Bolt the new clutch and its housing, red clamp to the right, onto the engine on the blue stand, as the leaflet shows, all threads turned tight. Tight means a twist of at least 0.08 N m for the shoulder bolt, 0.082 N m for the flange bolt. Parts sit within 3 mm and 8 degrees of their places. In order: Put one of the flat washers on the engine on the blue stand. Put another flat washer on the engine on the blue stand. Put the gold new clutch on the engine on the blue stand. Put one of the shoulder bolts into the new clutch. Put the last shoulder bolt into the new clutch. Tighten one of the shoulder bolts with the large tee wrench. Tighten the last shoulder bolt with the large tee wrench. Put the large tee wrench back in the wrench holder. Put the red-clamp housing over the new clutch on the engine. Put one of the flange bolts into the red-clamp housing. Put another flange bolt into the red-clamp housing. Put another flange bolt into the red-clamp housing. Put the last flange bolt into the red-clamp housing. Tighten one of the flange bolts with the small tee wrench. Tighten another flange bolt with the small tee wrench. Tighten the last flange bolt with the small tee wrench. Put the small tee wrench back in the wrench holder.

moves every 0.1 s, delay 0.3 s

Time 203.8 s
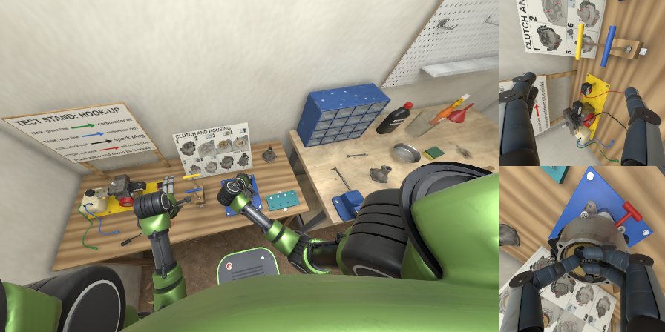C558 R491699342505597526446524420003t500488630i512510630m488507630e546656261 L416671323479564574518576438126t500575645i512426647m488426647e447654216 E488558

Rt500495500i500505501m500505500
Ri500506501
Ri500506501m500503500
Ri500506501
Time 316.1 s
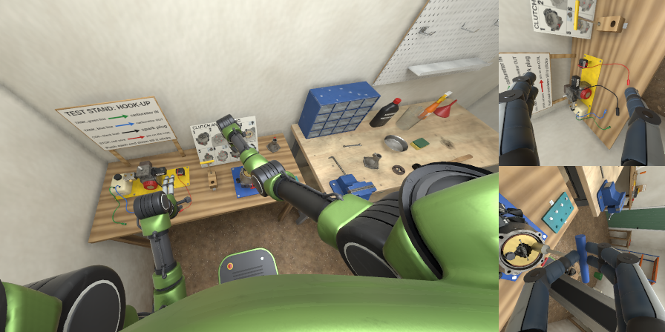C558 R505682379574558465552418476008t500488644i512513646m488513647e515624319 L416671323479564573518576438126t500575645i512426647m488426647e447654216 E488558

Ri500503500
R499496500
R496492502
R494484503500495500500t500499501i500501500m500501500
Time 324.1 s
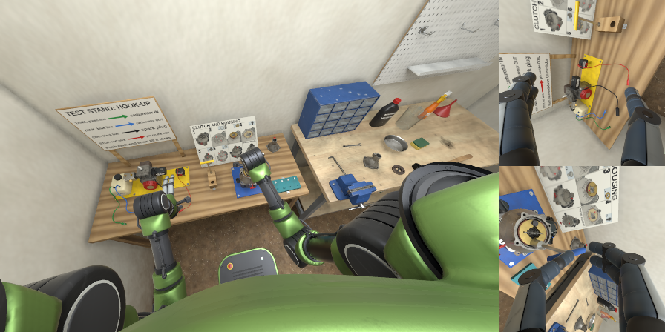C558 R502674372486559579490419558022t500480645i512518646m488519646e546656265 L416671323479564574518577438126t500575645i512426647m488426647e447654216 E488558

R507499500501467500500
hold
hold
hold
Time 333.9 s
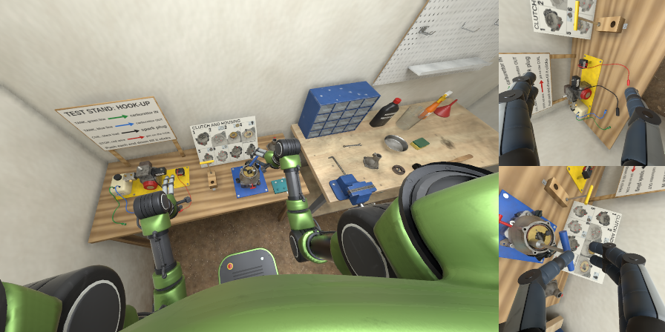C558 R506672370434558547453419534022t500480645i512519646m488519647e547655270 L416671323479564573518576438126t500575645i512426647m488426647e447654216 E488558

hold
R500500500
R500500500
hold
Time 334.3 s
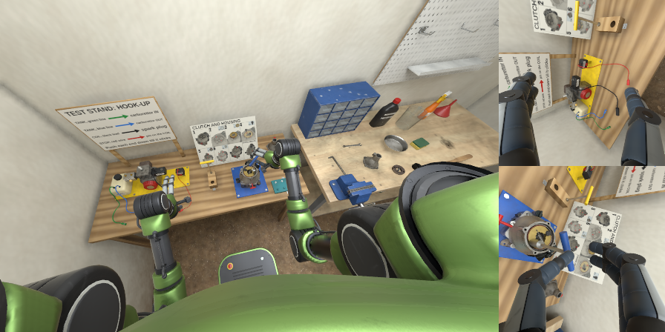C558 R506672370434559547452419534022t500480645i512519646m488519647e547655270 L416671323479564574518576438126t500575645i512426647m488426647e447654216 E488558

hold
R500507499500499500500
R500514499500498500500
R499521500499497500500
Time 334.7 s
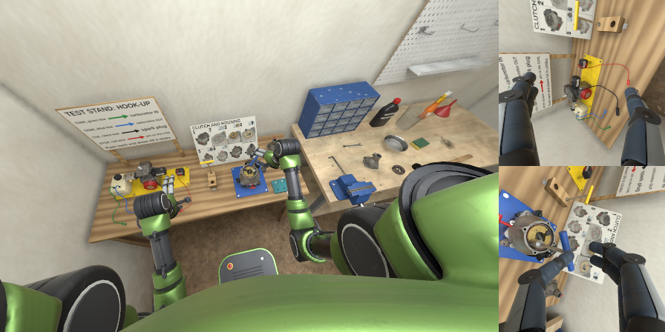C558 R506672371434559547452419534022t500480645i512519646m488519647e547655270 L416671323479564573518576438126t500575645i512426647m488426647e447654216 E488558

R498523501499497500500
R496521503
R494516503
R494510502
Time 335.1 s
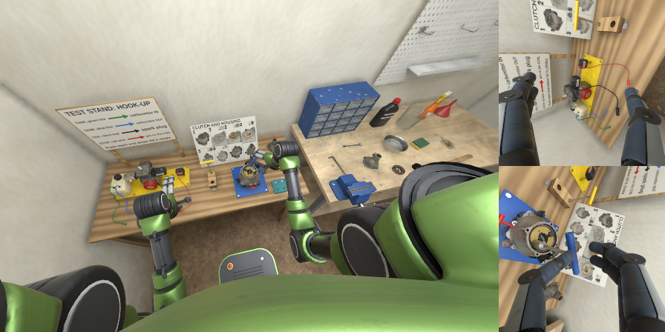C558 R505678371433559545451419533022t500480645i512519646m488519647e547655270 L416671323479564573518576438126t500575645i512426647m488426647e447654216 E488558

R496505501t500504500i500497500m500496500
Ri500496500m500495500
Rt500504500m500495500
Rt500505500i500496500m500495500
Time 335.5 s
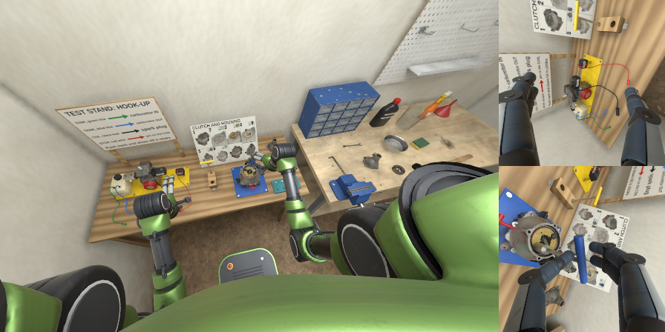C558 R503682372433559544451419533022t500480645i512519646m488519647e547655270 L416671323479564573518576438126t500575645i512426647m488426647e447654216 E488558

Ri500496500m500495500
Rt500499500i500496500m500495500
Rt500499500i500499501m500500499
Rt500511495i500493497m500492496
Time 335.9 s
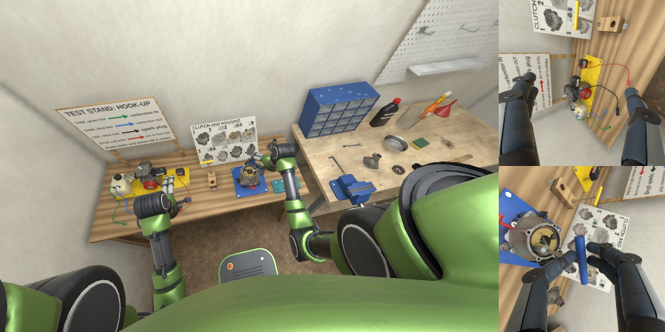C558 R503683372433559544451419533012t500485646i512514646m488513647e547655270 L416671323479564573518576438126t500575645i512426647m488426647e447654216 E488558

Rt500523489i500486493m500485493
Rt500529484i500480490m500479490
Rt500527485
Rt500526486
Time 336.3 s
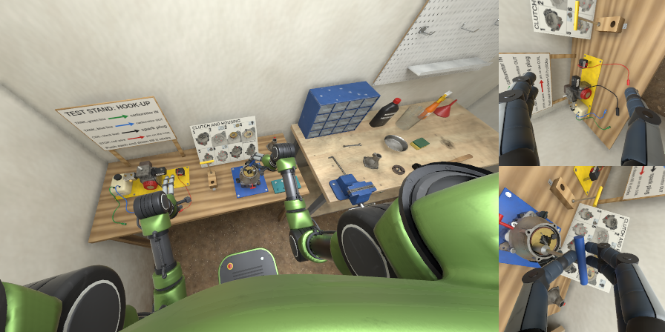C558 R503683372433559544451419533009t500486645i512512646m488512646e547655270 L416671323479564573518576438126t500575645i512426647m488426647e447654216 E488558

hold
R500498498500503500500
R499499499500509500500
R496499499500525500500
R494500499500540499500
R492499499500550499500
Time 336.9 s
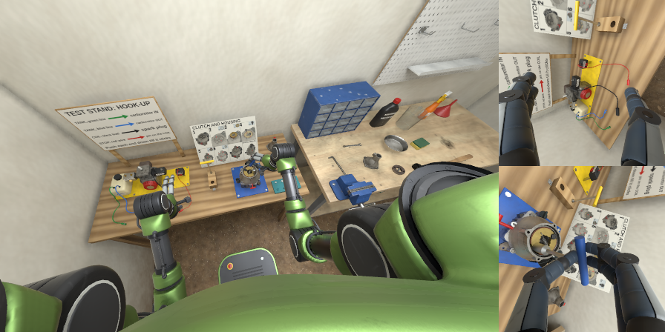C558 R503683372433559546452419534008t500487644i512511646m488512646e547655269 L416671323479564573518576438126t500575645i512426647m488426647e447654216 E488558

R493499500500553500500
R494499502501552500500
R495499503501550500500
R496499503500542500500
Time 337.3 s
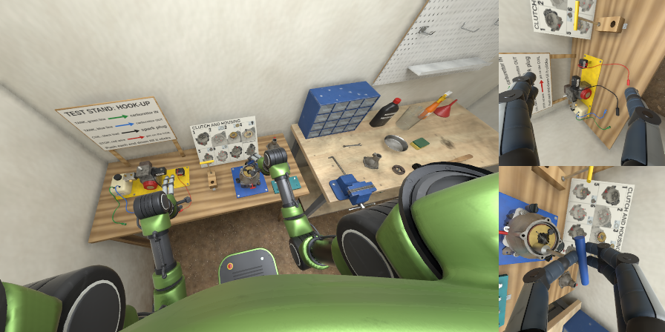C558 R502683373455560566467420549007t500487644i512511646m488512646e547656265 L416671323479564573518576438126t500575645i512426647m488426647e447654216 E488558

R497499502500532500500
R498499500500519501500
R500499499
hold
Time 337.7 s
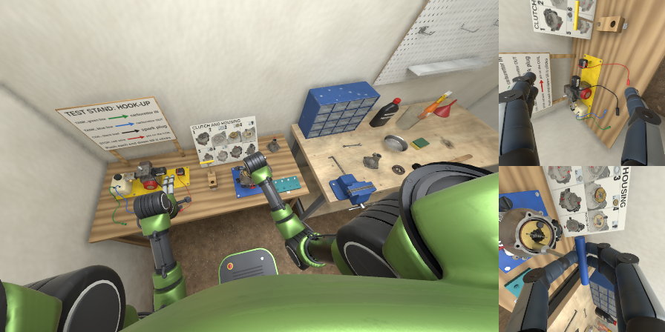C558 R501683375499559581499419559007t500487644i512511646m488512646e544655268 L416671323479564573518576438126t500575645i512426647m488426647e447654216 E488558

R501498499500501500500
hold
R500499499
hold
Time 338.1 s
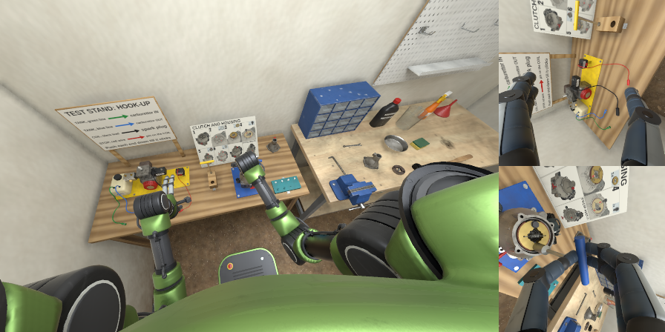C558 R501683375512559580509419558007t500487644i512511646m488512646e542655270 L416671323479564573518576438126t500575645i512426647m488426647e447654216 E488558

Rt500513494i500490496m500489496
Rt500499500i500499500m500499500
Rt500498500i500501500m500501500
Rt500498500i500503500m500503500
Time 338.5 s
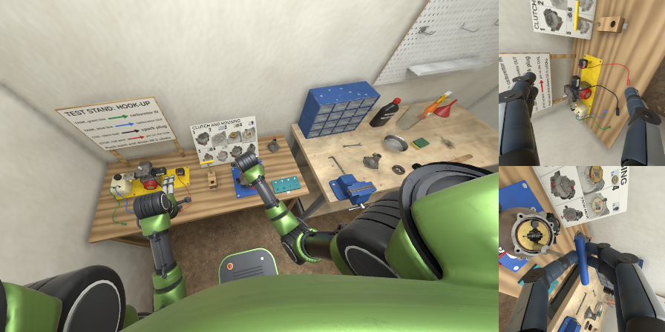C558 R501683375513559580509419558008t500487644i512511646m488512646e541655270 L416671323479564573518576438126t500575645i512426647m488426647e447654216 E488558

Rt500498500i500504500m500504500
hold
hold
Ri500502500m500502500
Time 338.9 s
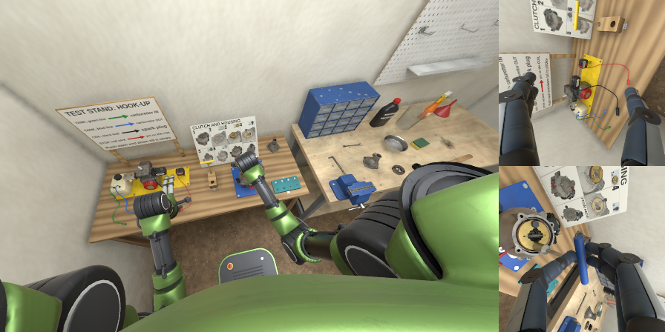C558 R501683375513559580509419558013t500484645i512513646m488514646e541655270 L416671323479564574518576438126t500575645i512426647m488426647e447654216 E488558

Rt500499500i500502500m500502500
Rt500498500i500502500m500502500
Ri500502500
Rm500501500
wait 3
Rt500499501
R501499499
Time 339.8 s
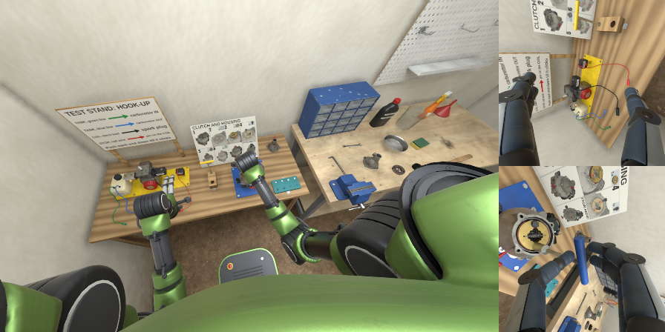C558 R501683375513559580509419558022t500480646i512519646m488519647e541655270 L416671323479564573518576438126t500575645i512426647m488426647e447654216 E488558

hold
hold
R502499498500498500500
R502499498500496500500
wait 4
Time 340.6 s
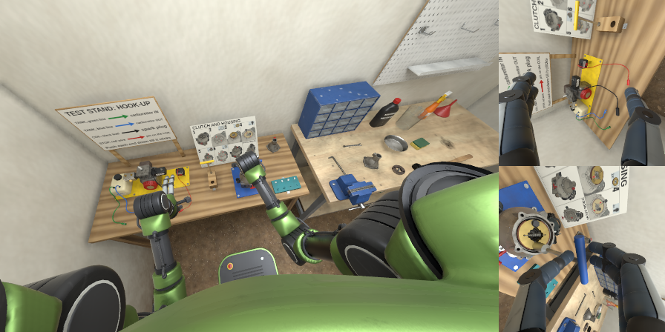C558 R501683375511559580508419559022t500479646i512519646m488519647e542655270 L416671323479564573518576438126t500575645i512426647m488426647e447654216 E488558

Rt500506500i500496501m500495500
hold
Rt500506499i500496500m500495500
Rt500506500i500494500m500495500
Rt500501500i500494500m500495500
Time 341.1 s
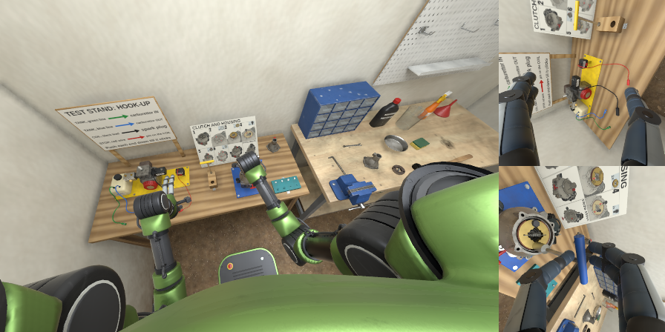C558 R501683375510559580507419559018t500482646i512517647m488517647e542655269 L416671323479564573518576438126t500575645i512426647m488426647e447654216 E488558

Ri500498500m500499500
Rt500511495i500492497m500492497
Rt500522489i500485493m500485493
Rt500529483i500479489m500479489
Rt500527484
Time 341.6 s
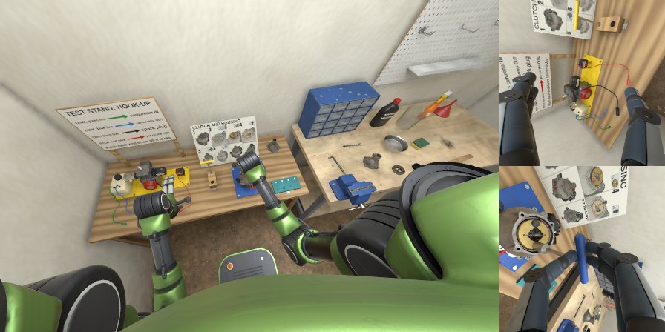C558 R501682375510559580507419559012t500485646i512513648m488513647e542655270 L416671323479564574518576438126t500575645i512426647m488426647e447654216 E488558

Rt500527485m500479490
Ri500479490
Rt500526486
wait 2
R501499499500501500500
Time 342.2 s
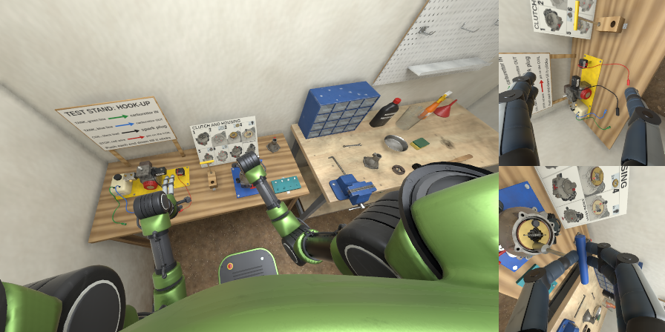C558 R501683375510559580507419559008t500488644i512512646m488512646e542655269 L416671323479564574518576438126t500575645i512426647m488426647e447654216 E488558

R500499500500504500500
R500500500500508500500
R499500500500511500500
R499500500500514499500
R499501500500516499500
R499501501500517500500
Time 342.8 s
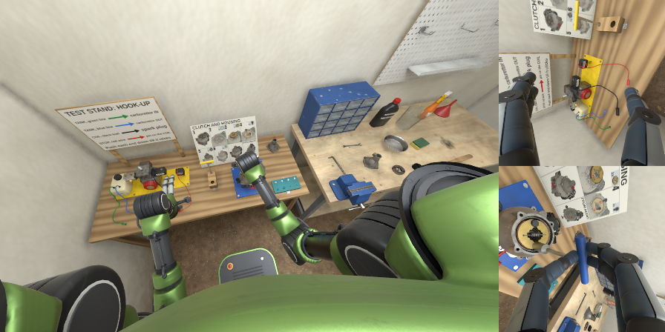C558 R501683375513559580509419558008t500488644i512512646m488512646e541655270 L416671323479564573518576438126t500575645i512426647m488426647e447654216 E488558

R500501501500517500500
R500500501500516500500m500477489
R500500501500515500500
R500500501500513500500
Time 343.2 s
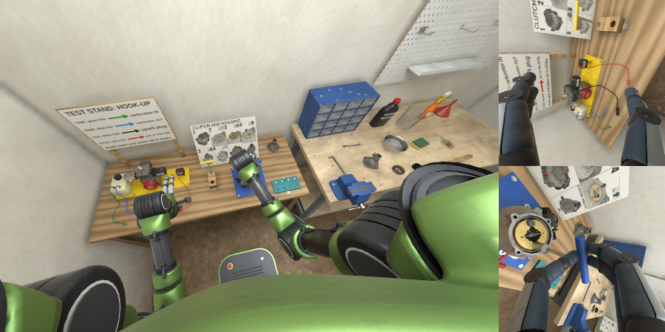C558 R501683376527559576519419556008t500488644i512512646m488513646e538654274 L416671323479564573518576438126t500575645i512426647m488426647e447654216 E488558

R500500501500512500500
R500500501500511500500
R501500501500510501500
R501500501500510501500
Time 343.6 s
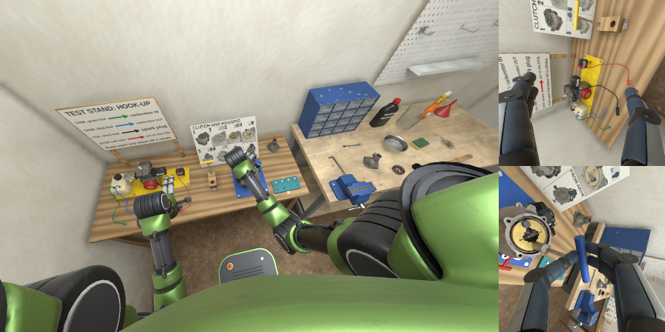C558 R501683376542559570529419551008t500488644i512512646m488513647e534652279 L416671323479564573518576438126t500575645i512426647m488426647e447654216 E488558

R501500501500510501500
R500500500500508500500
R500500500500506500500
R501500500500504500500
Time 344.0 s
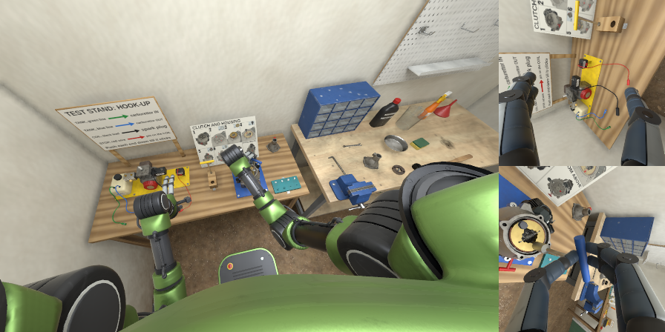C558 R501683376548559565534419548008t500488644i512512646m488513647e532651281 L416671323479564574518576438126t500575645i512426647m488426647e447654216 E488558

hold
hold
R501500499
hold
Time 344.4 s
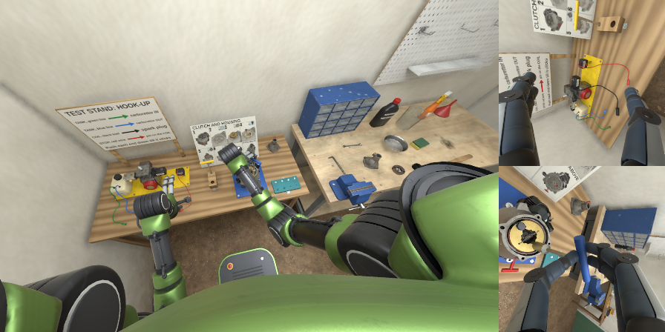C558 R501683377554559561538419545008t500488644i512512646m488513647e530650283 L416671323479564573518576438126t500575645i512426647m488426647e447654216 E488558

hold
R501500499501499500500
R501500498500497500500
R501500498500493500500
R501500497500490501500t500525487m500476488
R501500497500490501500
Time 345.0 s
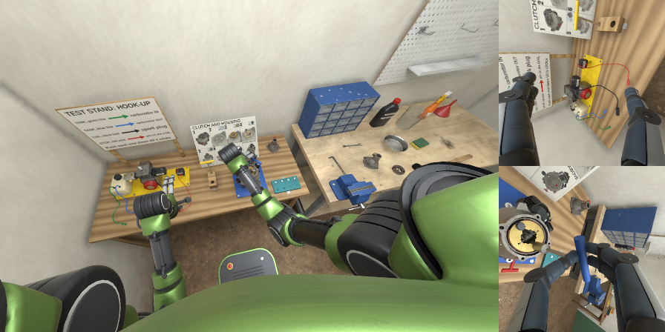C558 R501683377553558561537419545008t500488644i512512646m488513647e530650283 L416671323479564573518576438126t500575645i512426647m488426647e447654216 E488558

R501500497500491500500
R500498498
R500496499
R500492499
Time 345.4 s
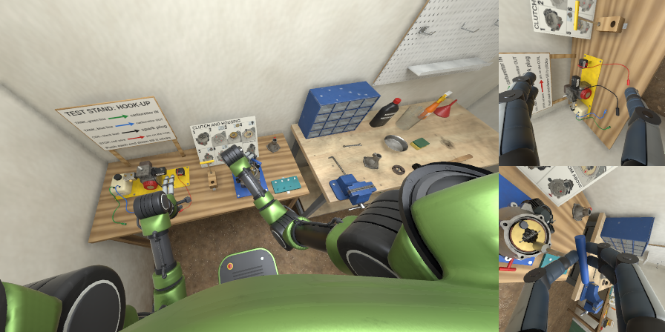C558 R501683376547559566533419549008t500488644i512512646m488512646e532652280 L416671323479564574518576438126t500575645i512426647m488426647e447654216 E488558

R501487499
R501484499
R501483499
R500488499
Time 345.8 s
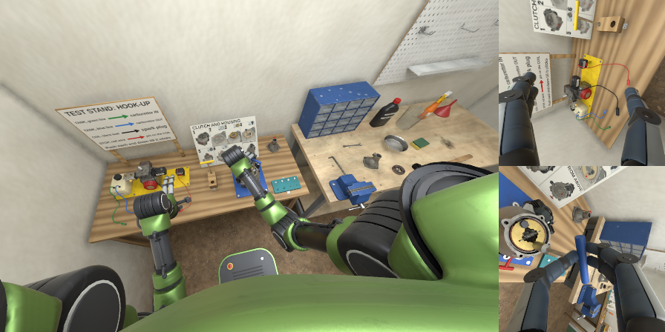C558 R501682376544559568531419550008t500488645i512512646m488512646e533652279 L416671323479564573518576438126t500575645i512426647m488426647e447654216 E488558

R500493499
hold
hold
R501499499
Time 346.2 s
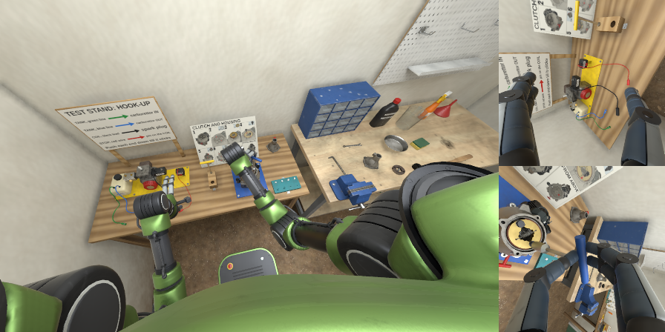C558 R501677376544559568531419550008t500488645i512512646m488512646e532652280 L416671323479564574518576438126t500575645i512426647m488426647e447654216 E488558

hold
R498498498501499500500
R493496497501497501500
R483494494501494501500
R472491491501490501500
R463491489502486501500
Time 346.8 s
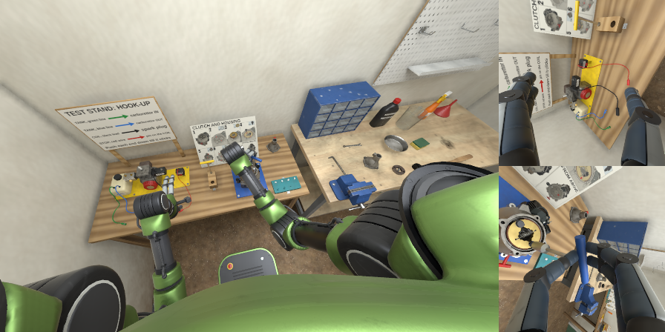C558 R501677376544558568531419550008t500488645i512512646m488512646e532652280 L416671323479564573518576438126t500575645i512426647m488426647e447654216 E488558

R457493488503484501500
R455501488503483501500
R456510487504484501500
R456518488505484501500
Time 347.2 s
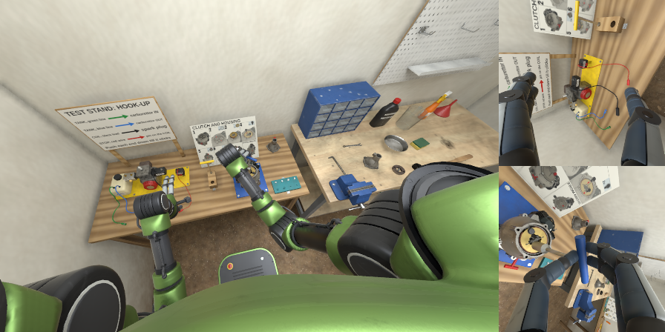C558 R491674373535558574525418552008t500488645i512512646m488512646e530652279 L416671323479564573518576438126t500575645i512426647m488426647e447654216 E488558

R457523488506484500500
R457525488506483500500
R457526487507483500500
R457527487508484500500
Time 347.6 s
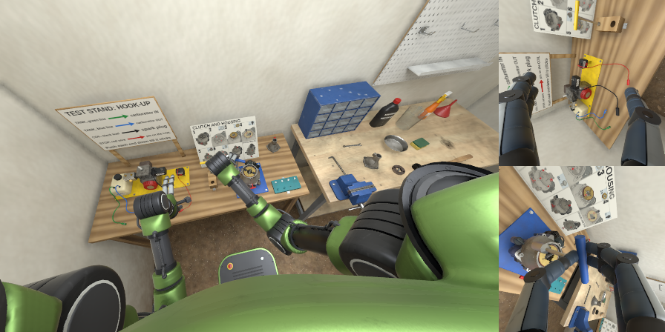C558 R477677370522555581517416552008t500488645i512512646m488512646e529652277 L416671323479564573518576438126t500575645i512426647m488426647e447654216 E488558

R458527487509485499500
R458527488509485499500
R457526488510485498500t500524488i500478489
R459526489510486498500
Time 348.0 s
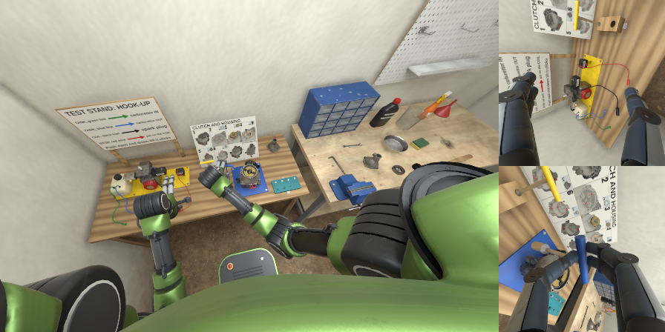C558 R461686367506548588507412547008t500488645i512512646m488512646e528652274 L416671323479564573518576438126t500575645i512426647m488426647e447654216 E488558

R461525489510487498500
R470525491508490499500
R480524494506493499500
R490521497
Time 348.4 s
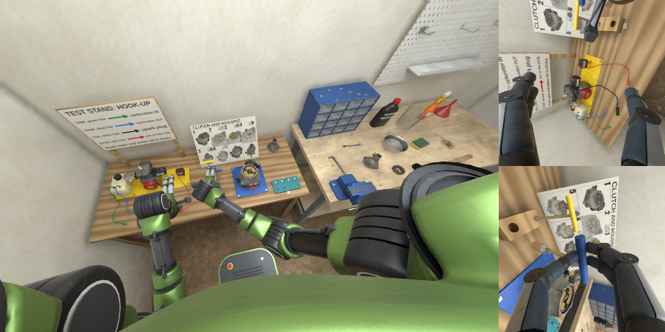C558 R446695363492537592498407537008t500487645i512512646m488512646e524651273 L416671323479564573518576438126t500575645i512426647m488426647e447654216 E488558

R497516499502498500500
R500510500
hold
hold
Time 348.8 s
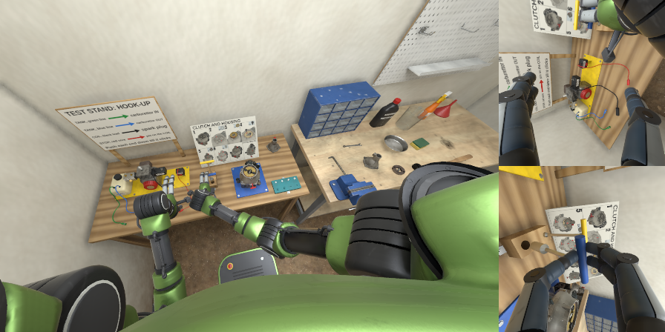C558 R438703361484530594493405530008t500487645i512512646m488512646e520650274 L416671323479564573518576438126t500575645i512426647m488426647e447654216 E488558

hold
R502503496
R502506493501500500500
R502507493
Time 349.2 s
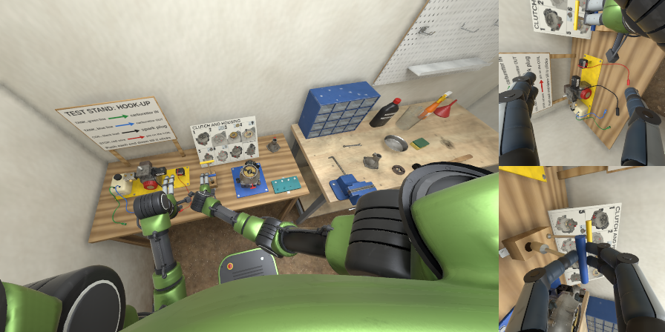C558 R437706361483529594493404529008t500487645i512512646m488512646e519649274 L416671323479564573518576438126t500575645i512426647m488426647e447654216 E488558

R502505495
R501502496
R502500496
R502500495
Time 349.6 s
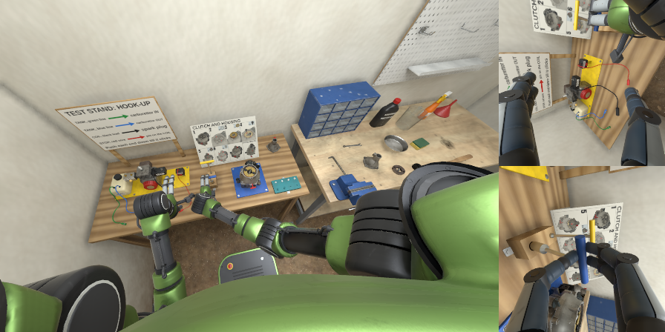C558 R438708360483529594493404528008t500487645i512512646m488512646e519649274 L416671323479564573518576438126t500575645i512426647m488426647e447654216 E488558

hold
R500498502496500499500
R499495509491500498500
R497493515487500498500
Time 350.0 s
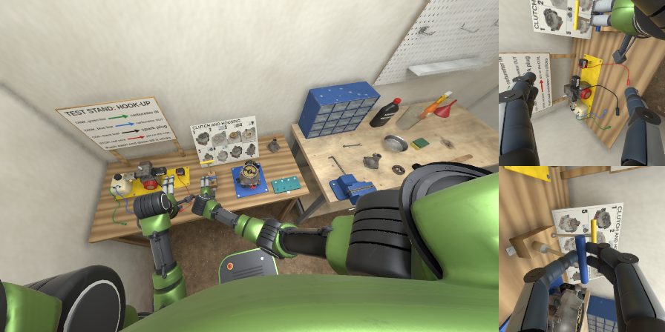C558 R438709359483529594493404528008t500487645i512512646m488512646e519650273 L416671323479564573518576438126t500575645i512426647m488426647e447654216 E488558

R497494518485500497500
R496495519484500496500
R496495518485500496500
R496496516488500497500
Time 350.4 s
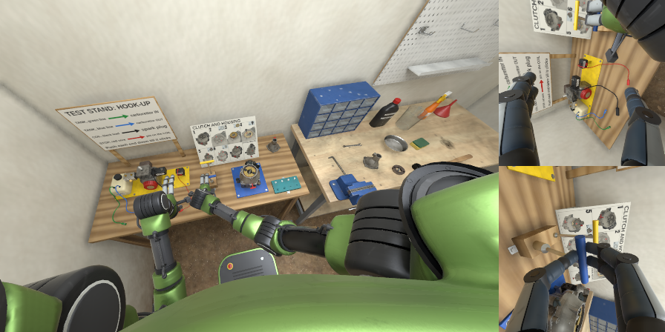C558 R437708362484538591491408538008t500487645i512512646m488512646e518649276 L416671323479564574518576438126t500575645i512426647m488426647e447654216 E488558

R498498513491500498500
hold
R501499503497500499500
hold
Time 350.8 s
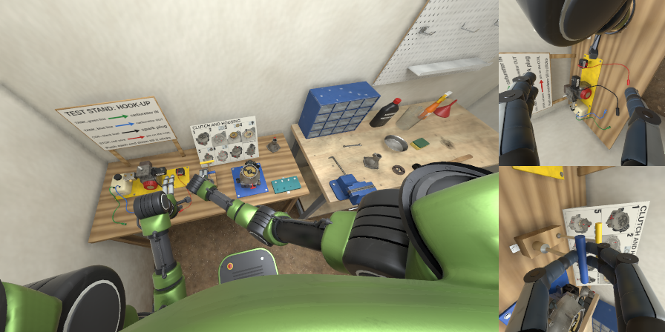C558 R436707368485553583488415552008t500487645i512512646m488512646e512644282 L416671323479564573518576438126t500575645i512426647m488426647e447654216 E488558

hold
hold
R501502499
R501505500
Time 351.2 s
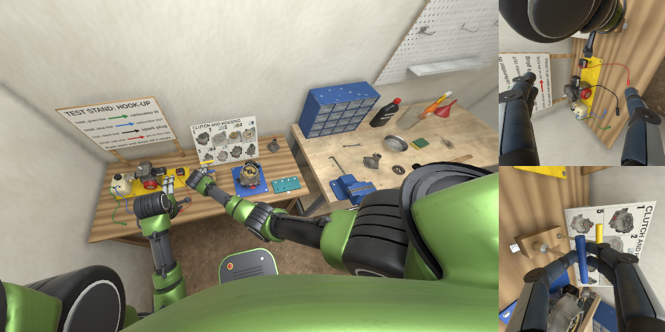C558 R435707369486557581487418555008t500487645i512512646m488512646e510643285 L416671323479564574518576438126t500575645i512426647m488426647e447654216 E488558

R502511500
R502514500499500500500
R502516499
R501515499t500519492i500483492m500482492
R501510499t500506498i500494498m500494498
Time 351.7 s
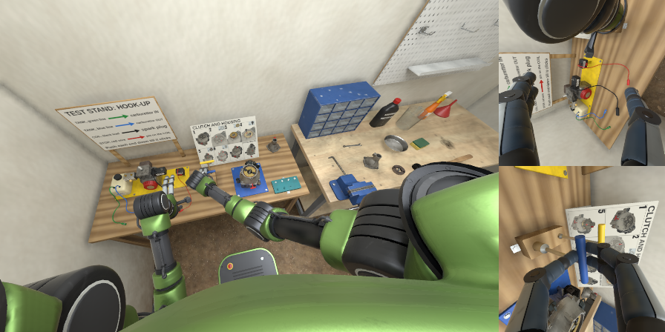C558 R435710370486557581487418555008t500487645i512512646m488512646e509642286 L416671323479564573518576438126t500575645i512426647m488426647e447654216 E488558

Rt500499500i500501500m500501500
Rt500498500i500502500m500502500
Rt500497500i500503500m500503500
Rt500496500i500504500m500504500
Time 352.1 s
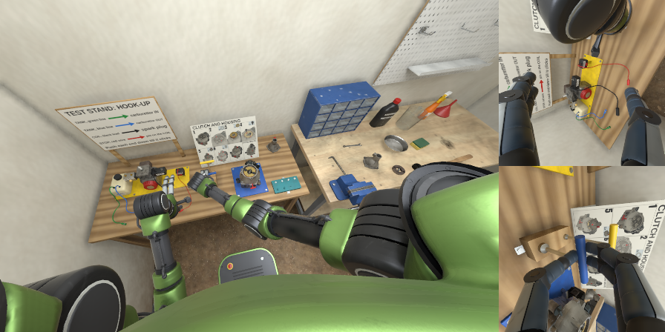C558 R436715370486558581487418556009t500487645i512512646m488512646e508641287 L416671323479564573518576438126t500575645i512426647m488426647e447654216 E488558

Rt500494500i500506500m500506500
Rt500496500m500504500
Ri500503500
Rm500501500
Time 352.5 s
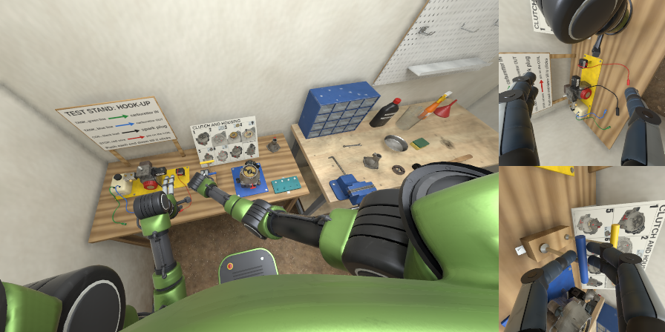C558 R435715370486558581487418556017t500482645i512516647m488516647e508641287 L416671323479564574518576438126t500575645i512426647m488426647e447654216 E488558

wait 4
R501499498
R502496495
R503492491
R503485487
R504478485
